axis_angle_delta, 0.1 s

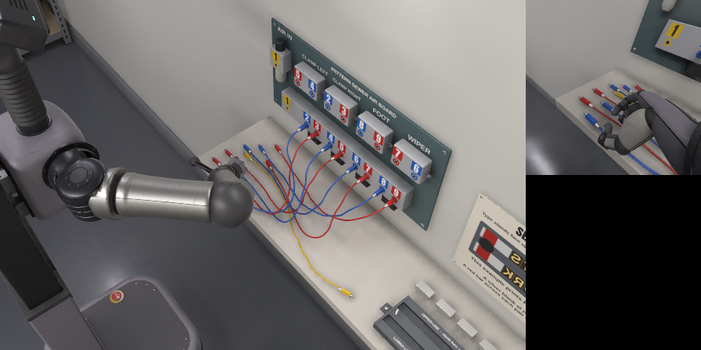R 437 -50 30, -10 52 -85, 98 19 0, 9, tips 15 24 91, 14 55 92, 5 37 62, -8 34 56. Base. Camera -62 -953 1269, 36 52 -77, 80 -60 -4

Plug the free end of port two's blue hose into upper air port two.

position: -0.2 1.2 -0.7; gripper: 1.0; thumb: 0.0 0.0 0.0; index: 0.0 0.0 0.0; middle: 0.0 0.0 0.0; ring: 0.0 0.0 -0.1
base: 0.0 0.0 0.0
